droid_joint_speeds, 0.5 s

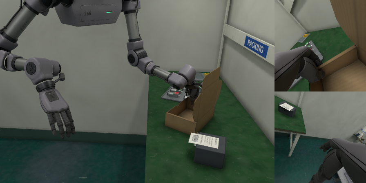R joints -33 37 130 14 -58 27, 335 -364 977, 0 0 -100, 100 0 0, 96, tips 15 -12 123, 26 105 124, 5 106 125, -16 106 122, -40 102 103. L joints 6 2 77 -34 -92 105, 401 397 856, 1 0 -100, 24 -97 0, 5, tips 15 -35 124, 21 -54 125, 5 -56 125, -12 -43 55, -28 -40 51. Torso joints 599. Base. Camera 1054 -696 1434, -66 65 -39, 70 72 2

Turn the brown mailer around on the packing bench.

[0.00, 0.00, 0.00, 0.00, 0.00, 0.00, 0.00, 0.000, 0.000, 0.000, 0.000, 0.000, 0.000, 0.000, 0.000, 0.000, 0.000, 0.000, 0.000, 0.000, 0.000, 0.000, -0.01, -0.02, 0.01, 0.00, -0.07, 0.07, 1.00, -0.007, 0.034, 0.013, 0.002, -0.016, 0.006, 0.000, -0.017, 0.008, 0.000, 0.000, 0.000, 0.000, 0.000, 0.000, 0.000, 0.000, 0.000, 0.000]
